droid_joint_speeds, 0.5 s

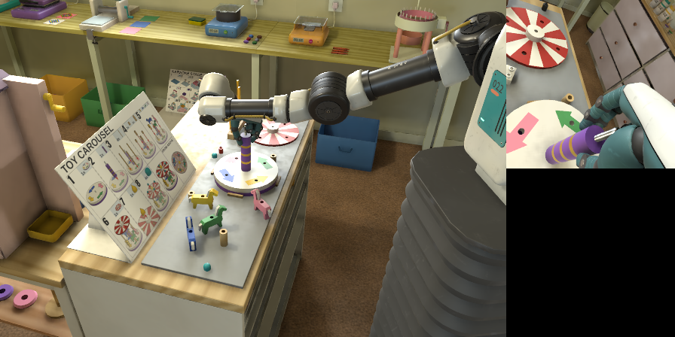R joints 53 21 28 -15 -109 132, 458 -515 948, 0 -1 -100, -89 -45 0, 23, tips 11 27 124, 24 64 125, 7 66 126, -11 43 56, -22 42 51. Torso joints 449. Base. Camera 560 622 1652, -9 -81 -58, -99 11 0

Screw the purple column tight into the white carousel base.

[-0.01, 0.00, 0.02, 0.00, -0.01, 0.00, 0.60, -0.001, -0.031, 0.004, 0.003, 0.028, 0.003, -0.002, 0.024, 0.004, 0.000, -0.005, 0.012, 0.001, -0.006, 0.008, 0.000, 0.000, 0.000, 0.000]
